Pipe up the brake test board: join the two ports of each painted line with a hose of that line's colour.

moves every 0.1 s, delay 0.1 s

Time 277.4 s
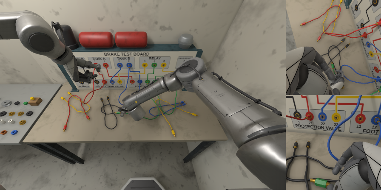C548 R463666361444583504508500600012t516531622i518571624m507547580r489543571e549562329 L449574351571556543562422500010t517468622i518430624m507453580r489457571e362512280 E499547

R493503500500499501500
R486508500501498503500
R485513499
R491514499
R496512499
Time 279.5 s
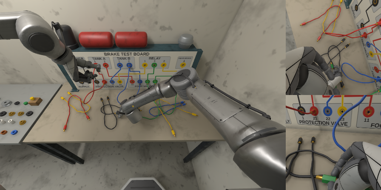C548 R457673361442581504506500600001t518538622i521563624m507547578r489544569e544571327 L449574351571556543562422500010t517468622i518430624m507453580r489457571e362512280 E499547

R501490499t502520492i500481490m500500497r500500497
R501484499t502521492i502481490m500500497r500500497
R501480499t502521492m500500497r500501497
R501477499t502521491m500500497r500501497
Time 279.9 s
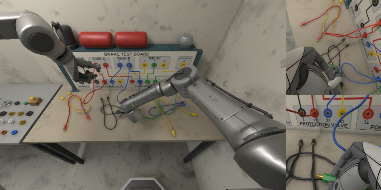C548 R457670361442581504507499600001t517537622i519562623m507547574r489544566e545568328 L449574351571556543562422500010t517468622i518430624m507453580r489457571e362512280 E499547

R501477499t502521491m500500497r500501497
R501485499t502521491m500500497r500501497
Rt502521491m500501498
Rt502521491m500501498r500501499
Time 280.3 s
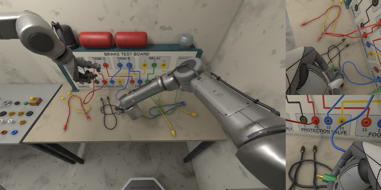C548 R457662361442581504507499600001t518537622i519562623m507547570r489545562e546562329 L449574351571556543562422500010t517468622i518430624m507453580r489457571e362512280 E499547

Rt502521491m500501499r500501499
Rt502521491
Rt502521491
R502492499t502521491
R503482500t502521491
R506470501499504500500t502521491
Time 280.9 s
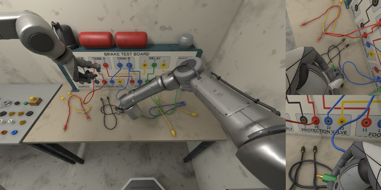C548 R457661361442581504506500600001t518537622i519562623m507548568r489546560e547561329 L449574351571556543562422500010t517468622i518430624m507453580r489457571e363512280 E499547

R509462501498511500500t502521491
R514459502497517500500t502521491
R519461504497519499500t502521491
R523463506497519499500t502521491
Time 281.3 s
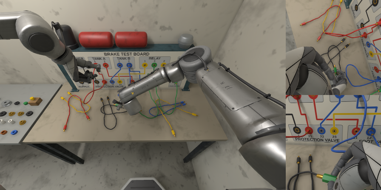C548 R460648362443581510520502598001t518537622i519562623m507548568r489546560e549550331 L449574351571556543562422500010t517468622i518430624m507453580r489457571e362512280 E499547

R527466508497519500500t502521491
R530468510497519500500t502521491
R533471512497520500500t502521491e512478499
R535473514497520500500t502521491e514482499
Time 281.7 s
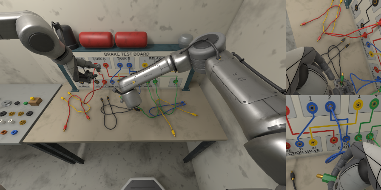C548 R473632367448582523549506587001t518537622i519562623m507548568r489546560e556538331 L449574351571556543562422500010t517468622i518430624m507453580r489457571e362513280 E499547

R537475516497519500500t502521491e516486499
R539477518498519500500t502521491e520486498
R539480519498519501500t502521491
R539482521497520501500t502521491
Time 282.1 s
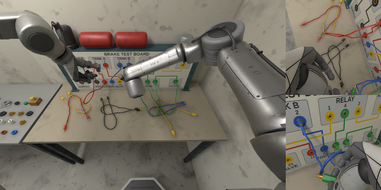C548 R488622374455583534570509571001t518537622i519562623m507548568r489546560e564531330 L449574351571556543562422500010t517468622i518430624m507453580r489457571e362512280 E499547

R538483523497520501500t502521491
R537486524498519501500t502521491
R536487526498519501500t502521491
R534489528498519502500t502521491
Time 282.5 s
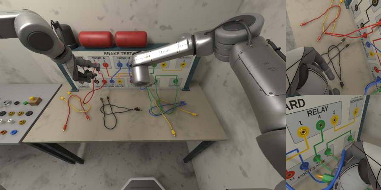C548 R503616384464584542587513548001t518537622i519562623m507548568r489546560e571529329 L449573351571556543562422500010t517468622i518430624m507453580r489457571e362512280 E499547

R531491529498519502500t502521491
R528493530498519502500t502521491
R525493532499520502500t502521491
R520494534499519502500t502521491
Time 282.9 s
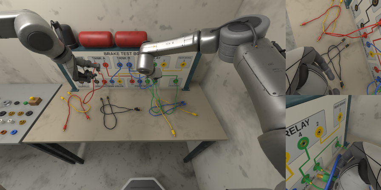C548 R515613395473584547595517526001t518537622i519562623m507548568r489546560e572530329 L449573351571556543562422500010t517468622i518430624m507453580r489457571e362512280 E499547

R515495535499519502500t502521491
R511497533500515502500t502521491
R507498528501508501500t502521491
R504498519501502500500t502521491
